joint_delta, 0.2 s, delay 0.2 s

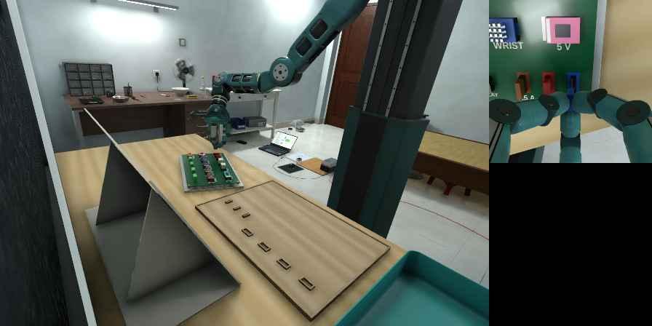R joints 57 30 53 38 -98 71, 373 -326 64, 0 1 -100, -61 -79 -1, 2, tips 0 -10 151, 8 5 152, -8 5 152. Torso joints 801. Base. Camera 681 582 400, -40 -83 -39, -91 41 7

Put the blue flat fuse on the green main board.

R499506471497521484499t500513493i481489487m517490489 B500500500
